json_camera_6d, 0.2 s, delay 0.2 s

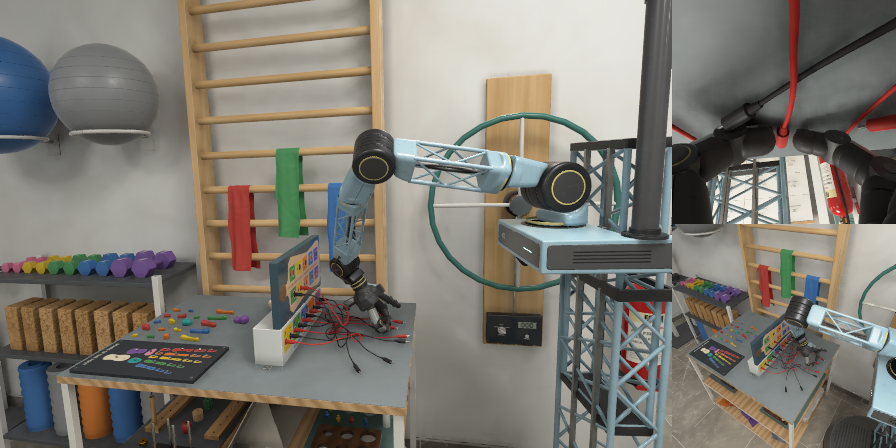R 187 365 1492, 56 82 8, 25 -26 93, 14, tips 0 -20 157, 30 125 157, 0 18 160, -30 125 157. Camera 1394, -4 -99 -15
{"arm": {"position": [0.187, 0.365, 1.492], "rotation": [-0.789, 0.507, 0.348, 0.248, -0.255, 0.935], "gripper": 0.014, "thumb": [0.000, -0.020, 0.157], "index": [0.030, 0.125, 0.157], "middle": [0.000, 0.018, 0.160], "ring": [-0.030, 0.125, 0.157]}}

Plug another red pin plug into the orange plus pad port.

{"arm": {"position": [0.186, 0.367, 1.492], "rotation": [-0.788, 0.506, 0.350, 0.249, -0.259, 0.933], "gripper": 0.013, "thumb": [0.000, -0.019, 0.158], "index": [0.030, 0.124, 0.157], "middle": [0.000, 0.016, 0.160], "ring": [-0.030, 0.125, 0.157]}}
